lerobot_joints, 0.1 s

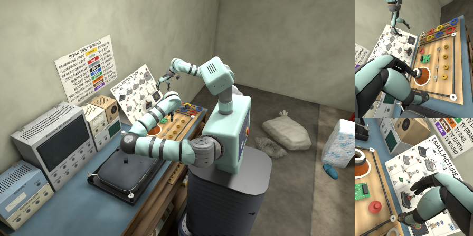R joints 46 70 -16 93 106 -87 21, 559 -359 993, -1 0 -100, 88 47 0, 53, tips 13 8 105, 20 72 106, 5 73 105. L joints 89 37 -54 129 100 -105 92, 355 -42 1045, -1 1 -100, -66 75 1, 26, tips 13 -13 105, 13 -66 106, 5 -37 61. Torso joints 224. Base. Camera -99 873 1868, 32 -71 -63, -91 -41 0
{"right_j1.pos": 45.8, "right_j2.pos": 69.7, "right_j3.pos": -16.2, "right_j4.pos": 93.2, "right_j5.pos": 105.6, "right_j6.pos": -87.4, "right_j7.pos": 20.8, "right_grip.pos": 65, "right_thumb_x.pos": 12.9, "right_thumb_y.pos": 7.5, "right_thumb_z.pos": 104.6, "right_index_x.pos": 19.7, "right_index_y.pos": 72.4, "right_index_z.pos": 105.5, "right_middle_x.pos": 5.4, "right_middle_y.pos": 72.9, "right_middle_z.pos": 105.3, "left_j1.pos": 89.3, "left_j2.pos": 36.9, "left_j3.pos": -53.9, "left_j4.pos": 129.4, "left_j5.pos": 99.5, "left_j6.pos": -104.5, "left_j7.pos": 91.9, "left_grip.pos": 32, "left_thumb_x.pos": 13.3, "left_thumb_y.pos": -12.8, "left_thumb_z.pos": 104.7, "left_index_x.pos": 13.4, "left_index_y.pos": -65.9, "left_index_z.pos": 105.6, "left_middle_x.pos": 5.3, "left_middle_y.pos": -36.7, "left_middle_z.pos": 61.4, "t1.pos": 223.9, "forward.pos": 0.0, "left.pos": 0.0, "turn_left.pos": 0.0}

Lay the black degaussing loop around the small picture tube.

{"right_j1.pos": 47.6, "right_j2.pos": 65.3, "right_j3.pos": -16.5, "right_j4.pos": 83.2, "right_j5.pos": 103.9, "right_j6.pos": -86.5, "right_j7.pos": 11.2, "right_grip.pos": 68, "right_thumb_x.pos": 12.9, "right_thumb_y.pos": 5.5, "right_thumb_z.pos": 104.5, "right_index_x.pos": 19.7, "right_index_y.pos": 73.3, "right_index_z.pos": 105.5, "right_middle_x.pos": 5.5, "right_middle_y.pos": 72.2, "right_middle_z.pos": 105.3, "left_j1.pos": 81.7, "left_j2.pos": 34.5, "left_j3.pos": -57.4, "left_j4.pos": 130.2, "left_j5.pos": 89.7, "left_j6.pos": -104.0, "left_j7.pos": 90.9, "left_grip.pos": 43, "left_thumb_x.pos": 12.3, "left_thumb_y.pos": -5.0, "left_thumb_z.pos": 104.8, "left_index_x.pos": 12.5, "left_index_y.pos": -73.4, "left_index_z.pos": 105.7, "left_middle_x.pos": 5.3, "left_middle_y.pos": -36.6, "left_middle_z.pos": 61.6, "t1.pos": 223.0, "forward.pos": 0.0, "left.pos": 0.1, "turn_left.pos": 0.0}
